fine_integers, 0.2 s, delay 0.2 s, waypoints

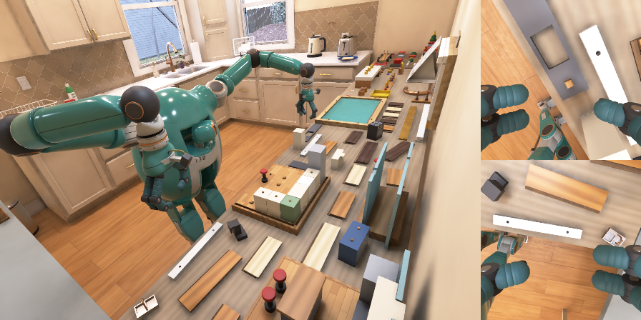R 399 -362 277, 1 1 -100, 26 -97 -1, 48, tips 0 -33 131, 12 32 131, -12 32 131. L 350 557 123, 0 -1 -100, 86 -51 1, 51, tips 0 36 135, 12 -33 132, -12 -33 132. Base. Camera 841 -621 639, -55 66 -51, 81 58 -13
39860,-36165,27747,-31087,-4030,-94,4841,0,-3319,13069,1151,3235,13139,-1151,3229,13128,35036,55651,12316,27190,15572,-13,5127,0,3559,13476,1151,-3273,13222,-1152,-3284,13215,0,0,0

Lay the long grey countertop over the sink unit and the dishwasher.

39918,-36197,27764,-31108,-4063,-192,4910,0,-3325,13059,1152,3266,13148,-1152,3244,13122,34664,64645,8743,22747,21694,61,5116,0,3542,13187,1152,-3406,13252,-1152,-3269,13237,4,17,0
